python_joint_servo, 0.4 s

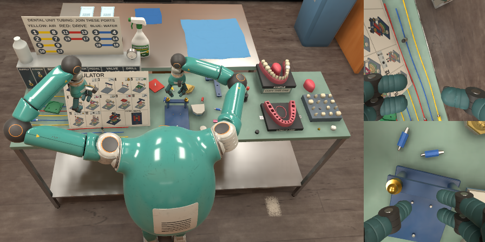R joints 91 50 -58 103 -89 102 -27, 458 -109 130, 0 -1 -100, 16 -99 0, 26, tips 0 -22 145, 12 21 146, -12 21 147. L joints 117 106 -64 124 -53 109 -152, 289 331 310, 0 0 -100, -91 41 0, 32, tips 0 25 129, 12 -24 130, -12 -24 130. Torso joints 461. Base. Camera -617 119 1387, 57 -15 -81, -17 -98 6
right.servo_j([1.586, 0.867, -1.006, 1.794, -1.562, 1.773, -0.475])
right.gripper.move(0.026)
right.move_thumb(0.000, -0.022, 0.145)
right.move_index(0.012, 0.021, 0.146)
right.move_middle(-0.012, 0.021, 0.147)
left.servo_j([2.040, 1.850, -1.121, 2.169, -0.924, 1.896, -2.660])
left.gripper.move(0.032)
left.move_thumb(0.000, 0.025, 0.129)
left.move_index(0.012, -0.024, 0.130)
left.move_middle(-0.012, -0.024, 0.130)
torso.move(0.461)
base.move(0.000, 0.000, 0.000)

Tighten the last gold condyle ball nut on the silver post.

right.servo_j([1.634, 0.844, -1.073, 1.767, -1.540, 1.721, -1.309])
right.move_index(0.012, 0.021, 0.147)
left.servo_j([2.035, 1.849, -1.124, 2.170, -0.926, 1.892, -2.662])
torso.move(0.462)
